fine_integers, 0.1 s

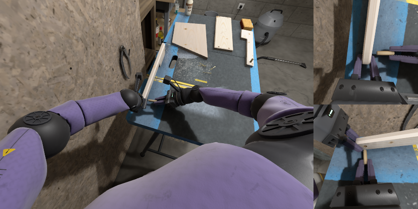R 376 -184 25, 52 68 -52, 79 -61 0, 8. L 401 -121 20, 36 -34 -87, -69 -73 0, 18. Camera 90 -35 514, 47 -24 -85, -45 -89 0
37551,-18378,2544,-21615,-10679,-12204,803,40092,-12070,2027,26614,-10595,7145,1773

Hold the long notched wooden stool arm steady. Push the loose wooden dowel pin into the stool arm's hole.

37709,-18005,2469,-21536,-10617,-12264,3,40103,-12076,2024,26612,-10590,7167,0
